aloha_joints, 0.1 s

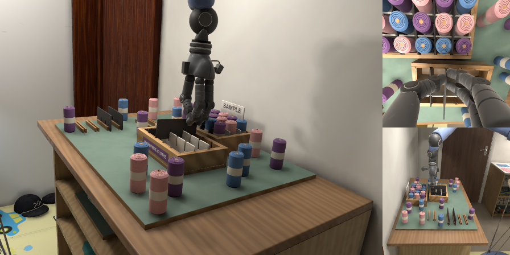R joints 109 19 -126 101 -62 14 -117, 747 -74 113, -4 -5 -100, 28 -96 4, 0, tips 0 -10 176, 15 9 177, -15 9 177. Torso joints 717. Base. Camera 479 -918 339, 29 92 -28, 96 -28 8
[1.904, 0.333, -2.195, 1.769, -1.076, 0.240, -2.038, 0.00, 0.000, -0.010, 0.176, 0.015, 0.009, 0.177, -0.015, 0.009, 0.177, 0.717, 0.000, 0.000, 0.000]

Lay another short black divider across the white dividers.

[1.892, 0.344, -2.196, 1.793, -1.058, 0.187, -2.023, 0.00, 0.000, 0.008, 0.166, 0.015, -0.005, 0.171, -0.015, -0.006, 0.171, 0.716, 0.000, 0.000, 0.000]
